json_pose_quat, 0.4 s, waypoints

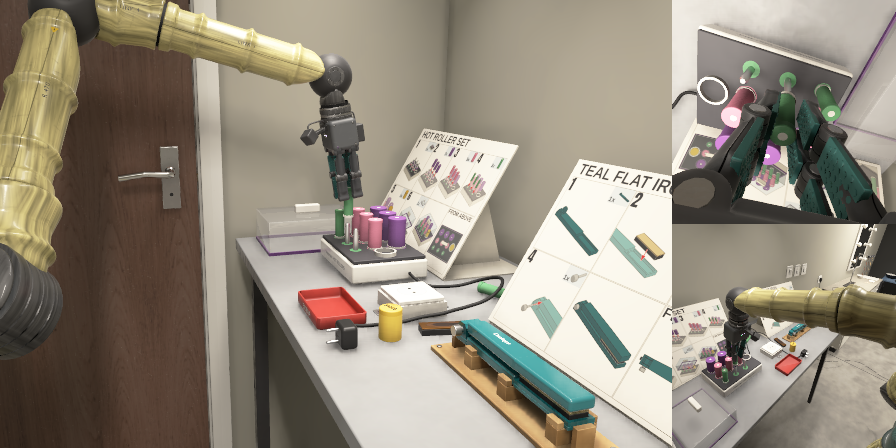R 645 -588 1017, 8 -15 -99, 88 47 0, 19. Camera -579 -791 1240, 96 18 -23, 18 -98 1
{"arm": {"position": [0.645, -0.588, 1.017], "rotation": [0.073, 0.511, 0.855, -0.042], "gripper": 0.019}}

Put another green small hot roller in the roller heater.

{"arm": {"position": [0.645, -0.586, 1.005], "gripper": 0.000}}
